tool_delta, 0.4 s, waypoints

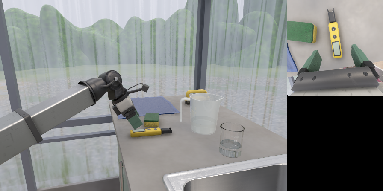R -37 308 756, 49 87 8, 16 -1 -99, 86. Camera 1288, 0 27 96, 100 2 0

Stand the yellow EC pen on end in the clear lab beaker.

R499503527500500502488
